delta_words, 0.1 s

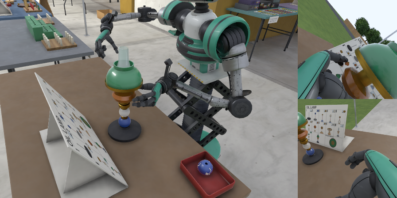R -186 417 1067, 50 72 -48, -69 0 -73, 75, tips 15 1 125, 24 92 126, 6 91 125, -10 40 66, -22 39 60. L -41 433 693, -97 0 -25, -25 1 97, 96, tips 15 11 123, 23 -105 125, 6 -105 125, -10 -40 66, -21 -39 60. Base. Camera 618, 3 55 84, 100 -5 0

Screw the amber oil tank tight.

R left 1 down 1 tipaway 0 open 1t500500500i500500500m500500500r500500500l500500500 L left 16 up 1 away 11 ccw 27t500501500i500500500m500500500r500500500l500500500 B500500500
